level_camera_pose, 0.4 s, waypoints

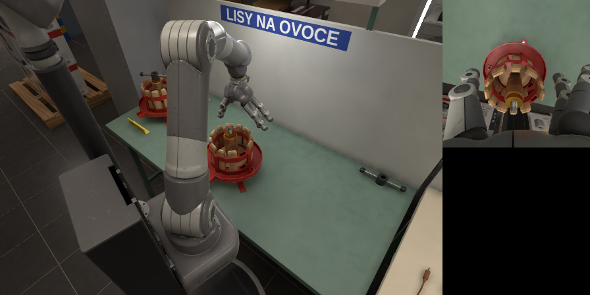R 25 693 871, 0 100 0, 88 -1 -47, 152, tips 0 -90 177, 30 125 157, 0 90 178, -30 124 157. Base. Camera 926, -5 70 71, 100 7 0
R506673468500600500588499453152t500500500i500500500m500500500r500500500 B500500500

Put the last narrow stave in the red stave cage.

R512671464500600499594500465134t500511499m500486499
